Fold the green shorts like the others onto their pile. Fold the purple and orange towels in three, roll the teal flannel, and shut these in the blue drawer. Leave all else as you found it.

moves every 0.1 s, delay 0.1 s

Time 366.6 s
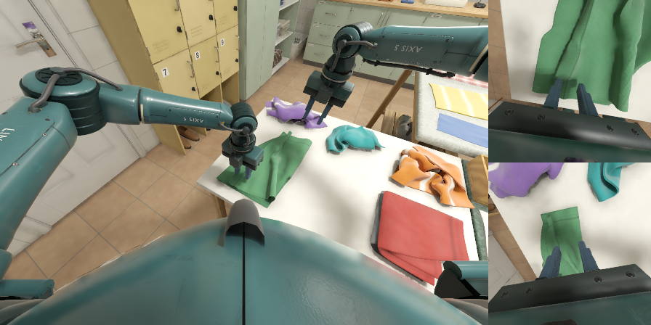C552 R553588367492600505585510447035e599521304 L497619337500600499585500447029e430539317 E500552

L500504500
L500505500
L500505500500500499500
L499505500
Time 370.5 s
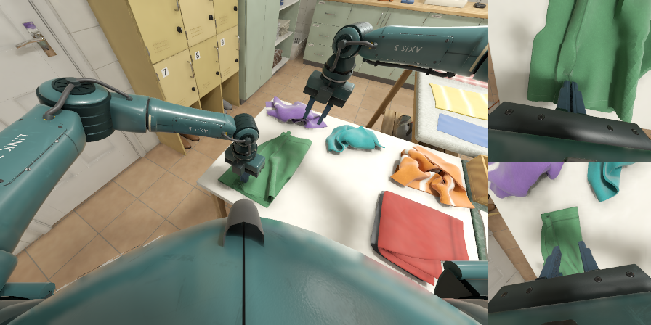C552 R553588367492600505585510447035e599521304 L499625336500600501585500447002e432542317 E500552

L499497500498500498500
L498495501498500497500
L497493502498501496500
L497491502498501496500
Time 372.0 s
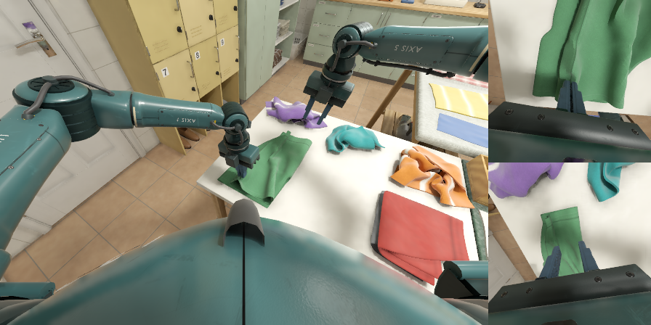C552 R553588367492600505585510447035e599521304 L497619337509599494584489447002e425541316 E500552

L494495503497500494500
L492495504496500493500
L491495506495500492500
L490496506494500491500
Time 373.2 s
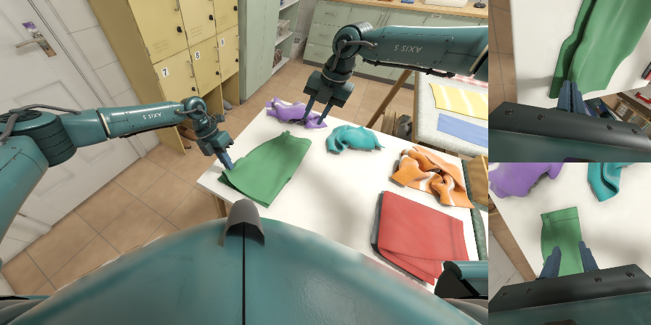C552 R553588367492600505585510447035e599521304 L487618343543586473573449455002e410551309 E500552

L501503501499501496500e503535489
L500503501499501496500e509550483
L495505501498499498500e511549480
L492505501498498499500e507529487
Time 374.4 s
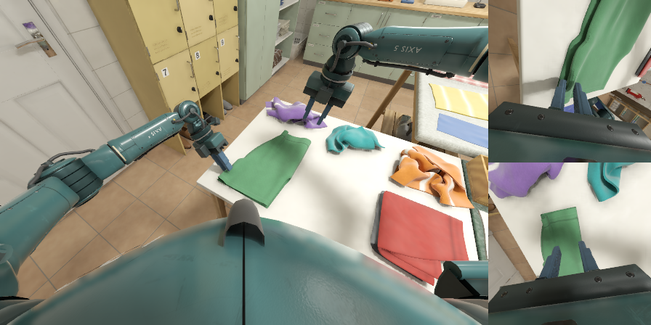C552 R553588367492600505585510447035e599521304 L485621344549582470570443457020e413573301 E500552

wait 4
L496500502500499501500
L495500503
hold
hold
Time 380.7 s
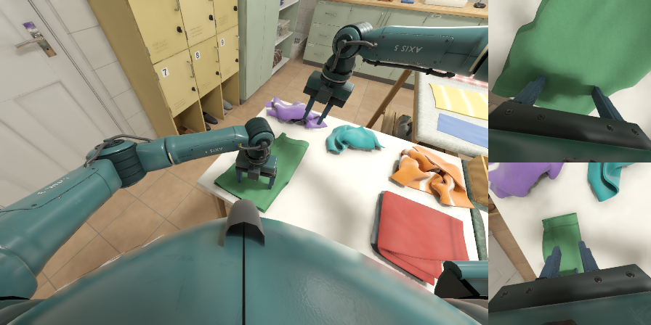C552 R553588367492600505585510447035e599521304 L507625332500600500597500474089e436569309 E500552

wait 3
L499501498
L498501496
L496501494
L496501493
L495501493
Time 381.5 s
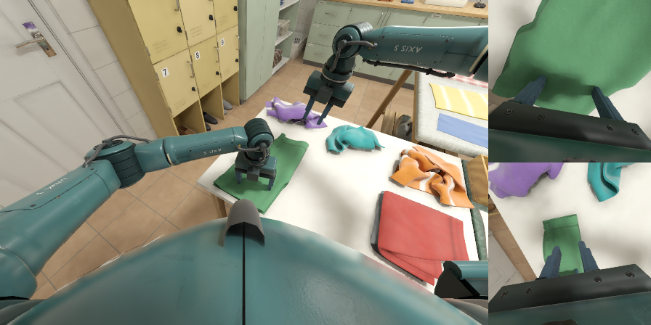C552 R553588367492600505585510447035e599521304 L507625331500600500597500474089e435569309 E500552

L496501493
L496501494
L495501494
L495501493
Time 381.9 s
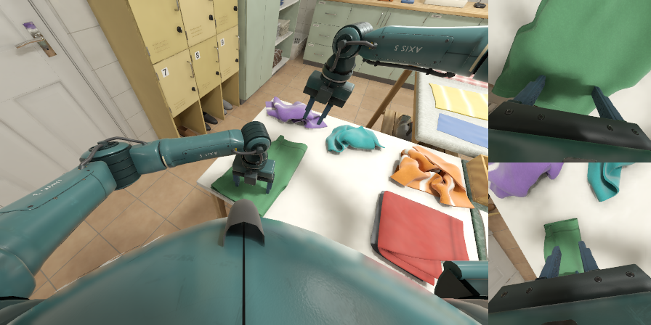C552 R553588367492600505585510447035e599521304 L505625328500600500597500474089e433570309 E500552

L495501493
L496501493
L496501493
L496501493
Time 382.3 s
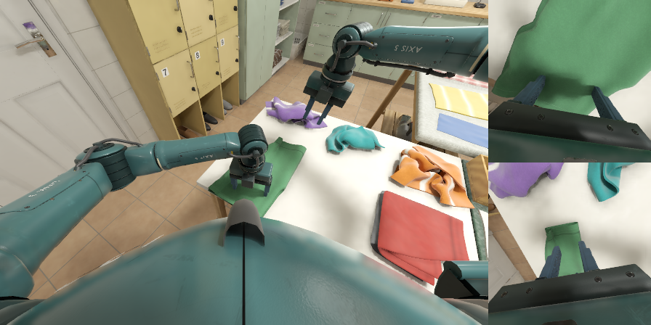C552 R553588367492600505585510447035e599521304 L503625325500600500597500474089e430570308 E500552

L495501494
L496501494
L496501493
L497501494
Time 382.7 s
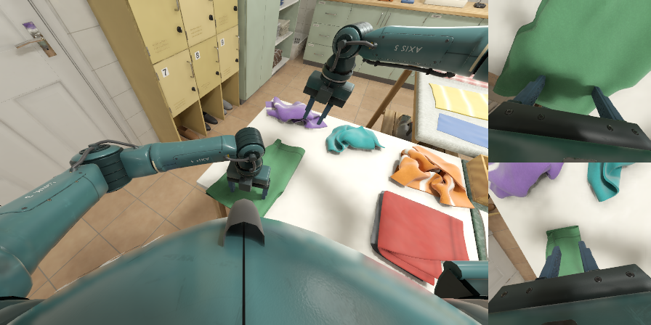C552 R553588367492600505585510447035e599521304 L502625323500600500597500474089e428570307 E500552

L498501497
hold
hold
hold
L500492500
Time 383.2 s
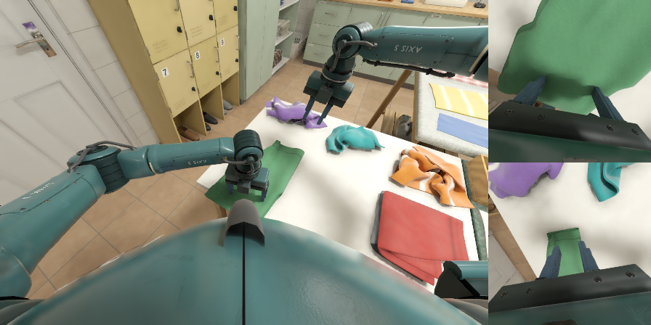C552 R553588367492600505585510447035e599521304 L501625321500600499597500474089e427571307 E500552

L500483500
L500472501501500500500
L499466501
L494463503501498500500
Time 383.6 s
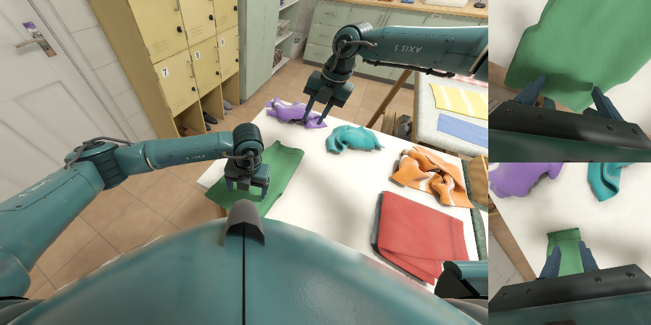C552 R553588367492600505585510447035e599521304 L501619321500600500597500474089e427568308 E500552

L487465505500496500500e489479506
L476468508500495500500e478474504
L466470512500495500500
L458472514500495500500
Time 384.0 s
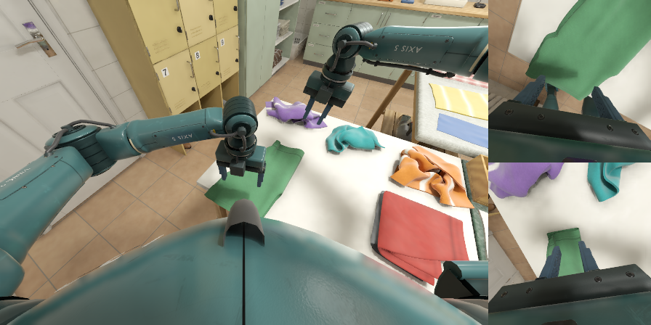C552 R553588367492600505585510447035e599521304 L495604323500600501598500479089e422559311 E500552

L454473514499495500500e459473491
L453475514499495501500e461472489
L454476512500495501500e465478486
L457477508500495500500
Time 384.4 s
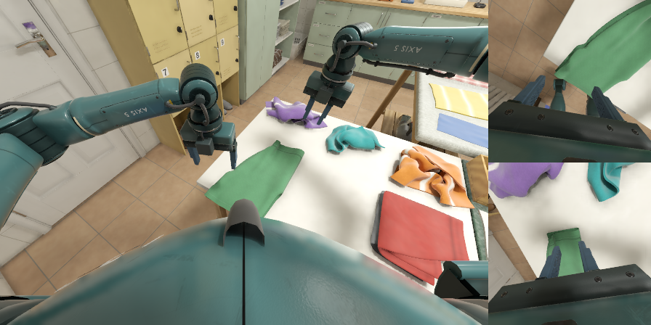C552 R553588367492600505585510447035e599521304 L477592329500600500599500486089e406549307 E500552

L459477506500495500500
L459477503500495501500
L458478500500495501500e471483478
L456479497500495500500e470479474
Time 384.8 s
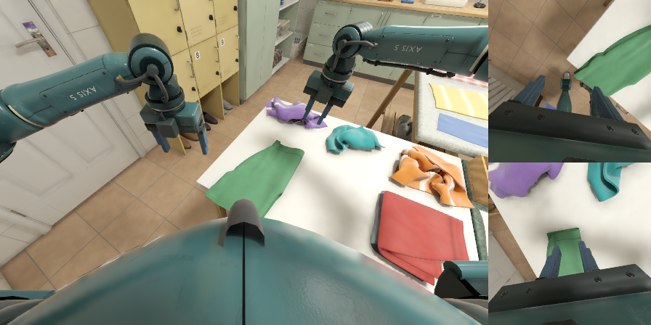C552 R553588367492600505585510447035e599521304 L459583332500600501600500493089e393543300 E500552

L456481495499495500500e470482471
L459483493499495500500
L463485493500496501500
L470489494500497501500
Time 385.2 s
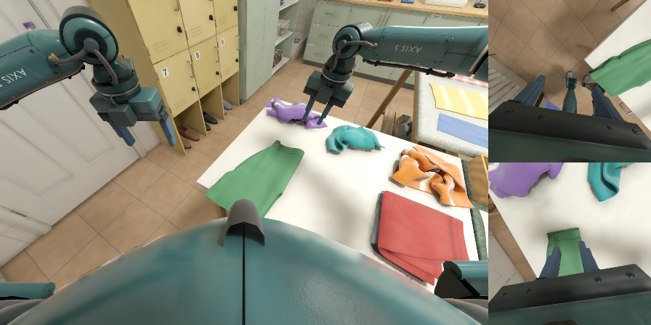C552 R553588367492600505585510447035e599521304 L442574330501600500600499501089e381536288 E500552

L479492495500498500500
L489496497
hold
L500500500
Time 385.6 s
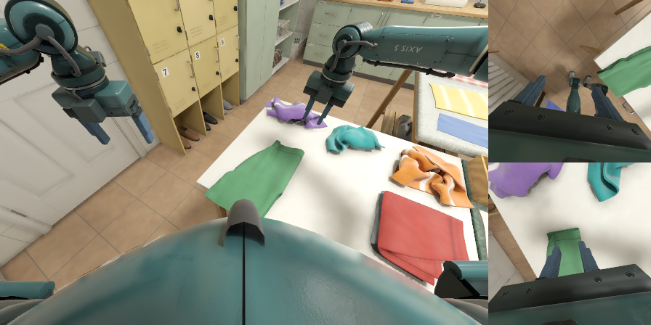C552 R553588367492600505585510447035e599521304 L432571328500600501600500504089e376535281 E500552

hold
R500500500500500500528
R499502500500503500500
R498504500499506500500
R497506500498510500500
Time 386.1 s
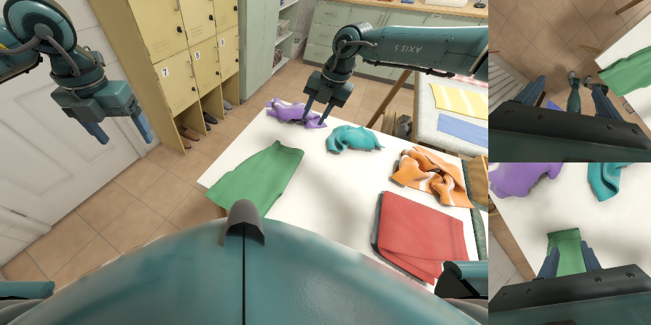C552 R553588367492600505584510446045e599521304 L432571328500600500600500504089e376535281 E500552

R496508500498513499500
R495510500498515499500
R495510500498516499500
R495511500498517500500
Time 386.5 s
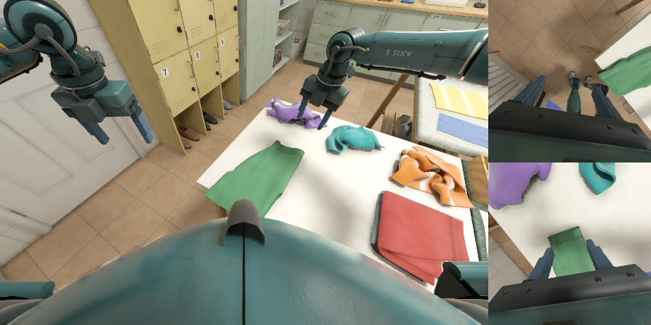C552 R552591367493600504573507432063e597521305 L432571328500600500600500504089e376535281 E500552

R495511500498517500500
R495511500498517499500
R494510500497518499500
R494510500497518499500
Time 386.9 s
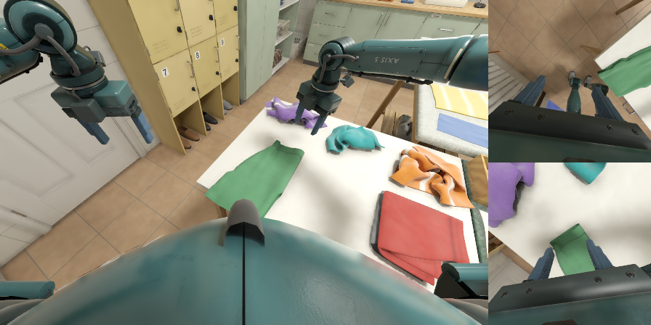C552 R550596367495600502555505416063e595523307 L432571328500600500600500504089e376535281 E500552

R494511500498517500500
R495511500498517500500
R495511500498517499500
R494510500498517499500
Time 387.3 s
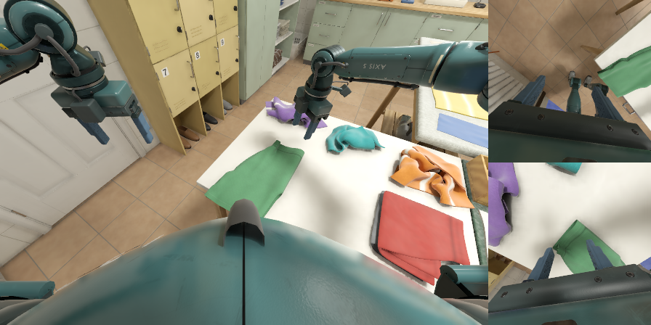C552 R547600367496600500531501405063e592525309 L432571328500600500600500504089e376535281 E500552

R494510500498517500500
R494510500498517500500e492502504
R494511499497517499500e491503504
R494510500497517499500e491504504
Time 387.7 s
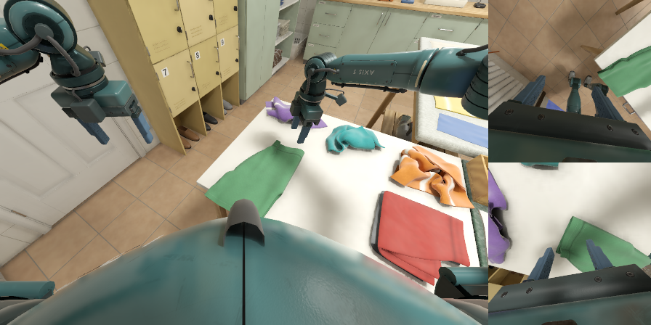C552 R545605367496600497507498400063e588526311 L432571328500600500600500504089e376535281 E500552

R494510500498518500500e492503504
R495511500498518500500e494505503
R495511500498517499500e493505503
R494511500498517499500
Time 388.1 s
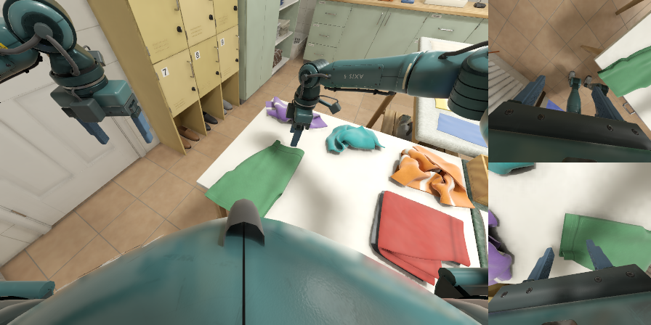C552 R543609367496600495481494402063e585528312 L432571328500600500600500504089e376535281 E500552

R494510500498517499500
R494510499498516500500
R495508500498514500500
R497506500498511500500
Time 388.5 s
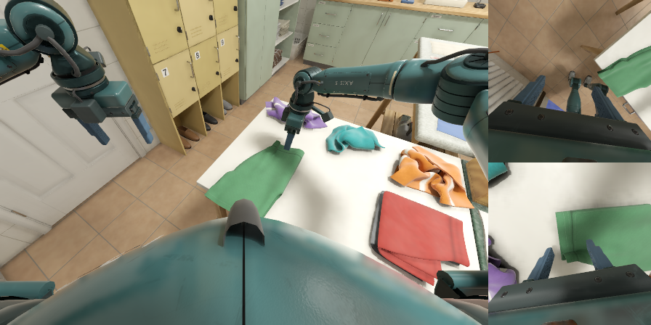C552 R540614366496600493458491410063e582531314 L432571328500600500600500504089e376535281 E500552

R497505500499508500500
hold
R499501500500501500500
hold
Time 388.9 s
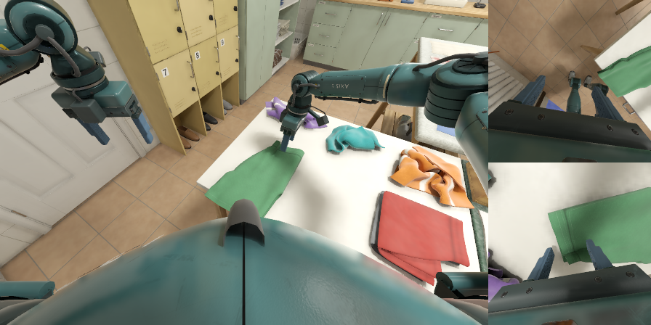C552 R539616366495600492447490416063e580532314 L432571328500600500600500504089e376535281 E500552

hold
R500506500
R500512500
R500515499
R500514499
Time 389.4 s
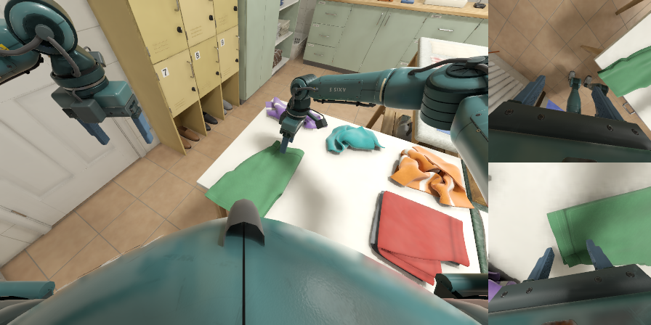C552 R539619366495599492447490416063e580534314 L432571328500600500600500504089e376535281 E500552

R500509500
hold
R500500500
hold
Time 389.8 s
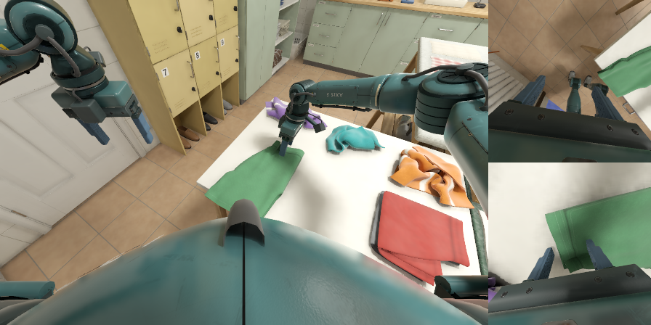C552 R539622366495599491447490416063e579536315 L432571328500600500600500504089e376535281 E500552

hold
R501502500
R500503500
R500504500
R500504500
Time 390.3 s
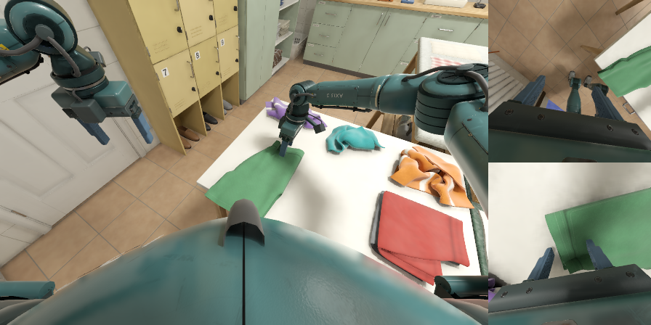C552 R539623366495599492447490416063e579536315 L432571328500600500600500504089e376535281 E500552

R500504500
R500504500
R500504500
R500504500
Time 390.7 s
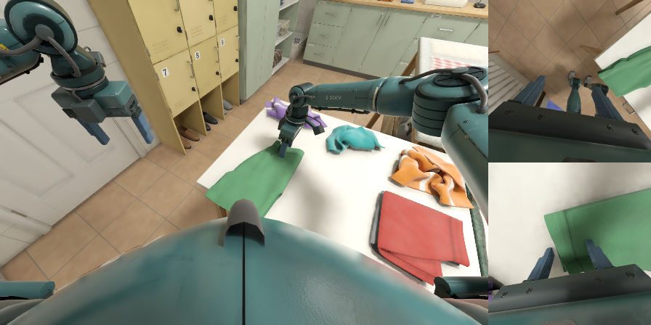C552 R539624366495599491447490416063e579537315 L432571328500600500600500504089e376535281 E500552

R500504500
R500504500
R500504500
R500500500
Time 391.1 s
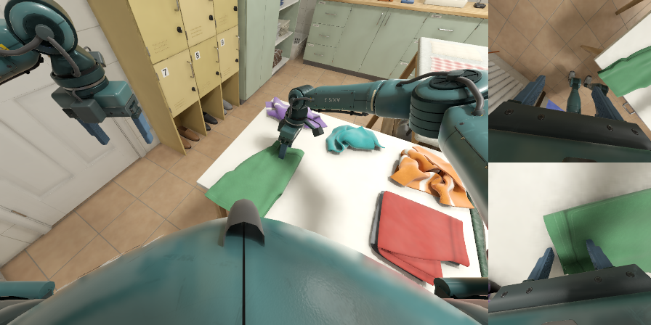C552 R539626366495599491447490416063e578538315 L432571328500600500600500504089e376535281 E500552

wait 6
R500501500
R500502500
R500503500
hold
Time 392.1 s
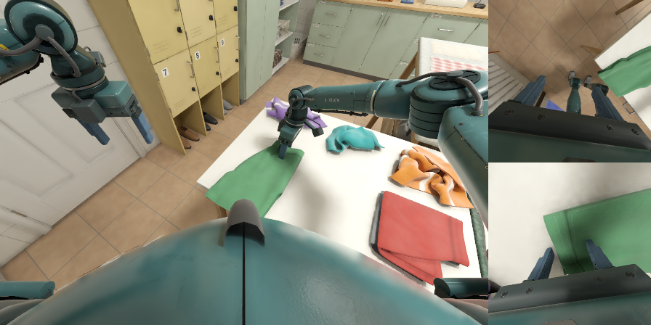C552 R539626366495600492447490416062e578538315 L432571328500600500600500504089e376535281 E500552

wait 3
R500503499500500500492
R499503498
R498503496501500499500
hold
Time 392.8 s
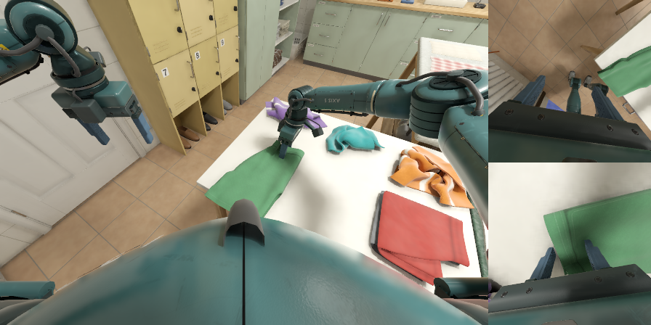C552 R539626366495600493447491416055e579538315 L432571328500600500600500504089e376535281 E500552

R498502497500499500497
R499502499499500501490
R499502499
R500502499500500500509
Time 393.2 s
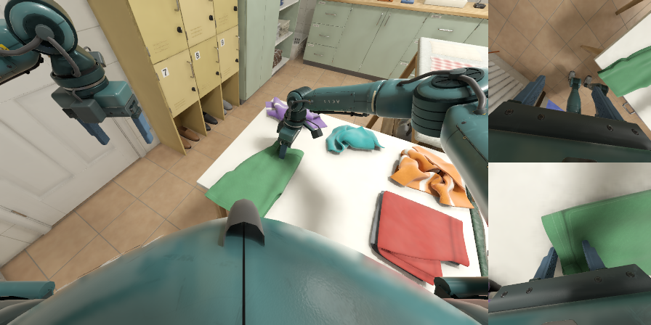C552 R539626366496600494448492415045e579538315 L432571328500600500600500504089e376535281 E500552

hold
hold
hold
hold
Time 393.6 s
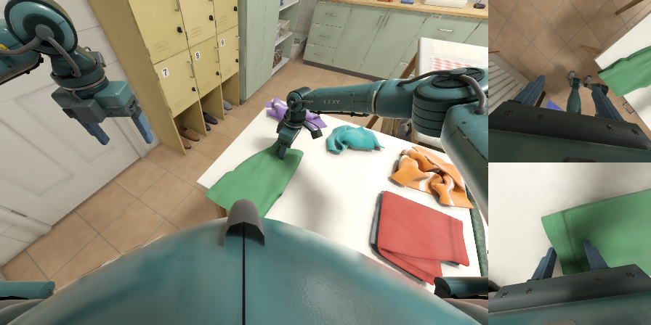C552 R538626365496600494448492415053e579538315 L432571328500600500600500504089e376535281 E500552

R501502501500500500490
R500502499499500501500
R498502497498500501500
hold
hold
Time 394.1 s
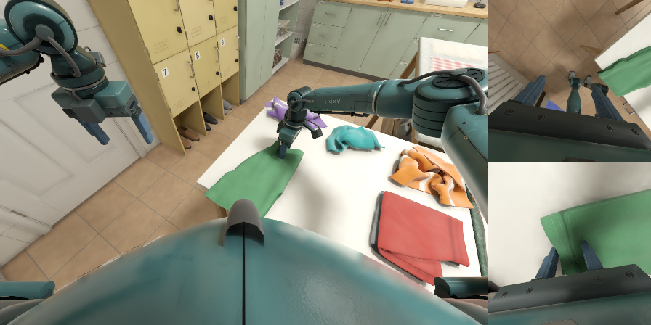C552 R538626365495600493447491415044e579538315 L432571328500600500600500504089e376535281 E500552

hold
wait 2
R499502497499500501490
R497502496498500501500
R496503494497500502500
